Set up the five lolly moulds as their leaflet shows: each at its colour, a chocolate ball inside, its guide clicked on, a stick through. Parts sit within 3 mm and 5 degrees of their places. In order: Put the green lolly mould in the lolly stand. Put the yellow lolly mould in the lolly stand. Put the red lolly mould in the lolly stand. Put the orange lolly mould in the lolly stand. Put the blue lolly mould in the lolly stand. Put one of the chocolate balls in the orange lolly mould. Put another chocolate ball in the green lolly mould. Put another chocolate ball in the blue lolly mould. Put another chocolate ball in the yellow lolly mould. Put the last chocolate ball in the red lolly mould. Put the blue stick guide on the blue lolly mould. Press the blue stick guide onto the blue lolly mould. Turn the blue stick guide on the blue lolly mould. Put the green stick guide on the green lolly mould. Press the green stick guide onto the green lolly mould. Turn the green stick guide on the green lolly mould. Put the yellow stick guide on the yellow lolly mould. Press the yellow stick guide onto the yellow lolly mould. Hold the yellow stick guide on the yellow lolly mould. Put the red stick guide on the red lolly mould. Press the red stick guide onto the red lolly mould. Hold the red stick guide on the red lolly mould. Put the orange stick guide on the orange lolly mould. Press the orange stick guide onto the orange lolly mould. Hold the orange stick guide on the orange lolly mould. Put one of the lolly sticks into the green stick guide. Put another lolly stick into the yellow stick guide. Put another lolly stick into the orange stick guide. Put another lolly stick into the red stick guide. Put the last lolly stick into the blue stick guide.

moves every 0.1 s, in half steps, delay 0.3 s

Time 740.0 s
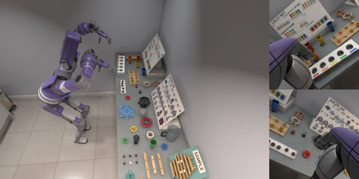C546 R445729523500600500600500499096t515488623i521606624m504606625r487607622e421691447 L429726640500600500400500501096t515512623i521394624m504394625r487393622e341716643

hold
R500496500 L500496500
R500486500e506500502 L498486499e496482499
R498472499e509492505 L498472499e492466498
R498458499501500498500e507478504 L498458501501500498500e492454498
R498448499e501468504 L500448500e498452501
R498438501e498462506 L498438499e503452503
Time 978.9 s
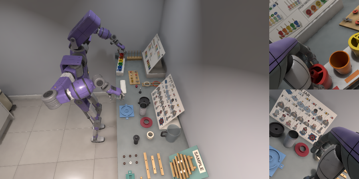C546 R478719436500600500599500510056t515511624i524582625m506582626r490540566e387684401 L473775665500600496401501517045t515484624i524425625m506423626r490457556e389692652

Lt502489498i499505499m500506498
Lt500496500i500502500m500502500
Lt499500500i500499500m500499500
Lt499501500i500499500m500498500
Lt500501500i500498500m500498500
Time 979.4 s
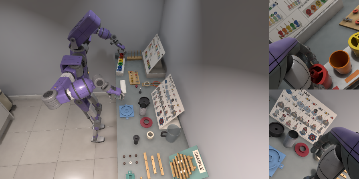C546 R478719436500600500599500510056t515511624i524582625m506582626r490540566e387684401 L474776665500600496401501517045t515484624i524424625m506424626r490457556e389692652

Lt500502500i500498500m500498500
Lt500504500i500495500m500495500r500501501
Lt500503500m500496500r500501505
Lr500503507
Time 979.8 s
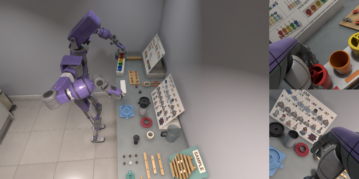C546 R478719436500600500599500510056t515511624i524582625m506582626r490540566e387684401 L474775665500600496401501517049t514486624i524423625m506421626r490457556e389692652

Li499499500r500502507
L500496500t501500500
L502476500504500500500r500500503
L502458500508500501500
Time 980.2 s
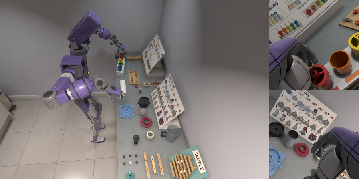C546 R478719436500600500599500510056t515511624i524582625m506582626r490540566e387684401 L474775665500600496401501517056t514489624i524418625m506417626r490459561e389692652

L500466500
L500486500
L500500500500500500500
hold
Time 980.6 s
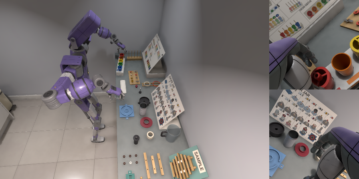C546 R478719436500600500599500510056t515511624i524582625m506582626r490540566e387684401 L474771665500600499401500517057t515489624i524418625m506417626r490460566e387691652

hold
L473500509
L452500519
L451502521
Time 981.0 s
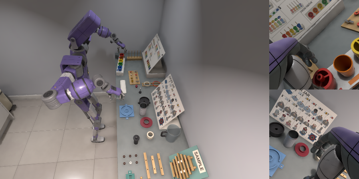C546 R478719436500600500599500510056t515511624i524582625m506582626r490540566e387684401 L474770665500600500401500517057t515489624i524418625m506417626r490460566e387690652

L470506513
L489512505
L498518502
L500522500
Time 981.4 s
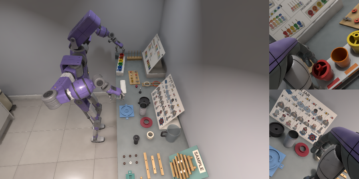C546 R478719436500600500599500510056t515511624i524582625m506582626r490540566e387684401 L467770668500600500401500517057t515489624i524418625m506417626r490460566e382688651

L496530500
L494536501
L494540501
L494540501
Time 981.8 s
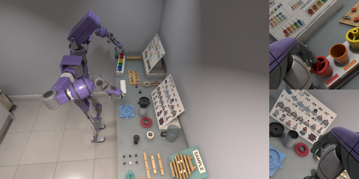C546 R478719436500600501599500510056t515511624i524582625m506582626r490540566e387684401 L466771668502600500401502516057t515489624i524418625m506417626r490460566e382688651

L494536501
L494522501i500497502
L496506502
L498496502i500497502
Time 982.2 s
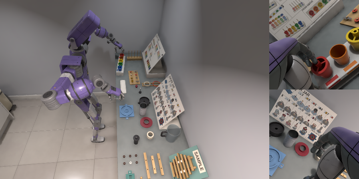C546 R477719435500600501599500510056t515511624i524582625m506582626r490540566e387684401 L466772668505600499401505516056t515489624i524419624m506417626r490460566e382688651

L502488498
L525488489
L547494479i500501500
L547508479i500501499
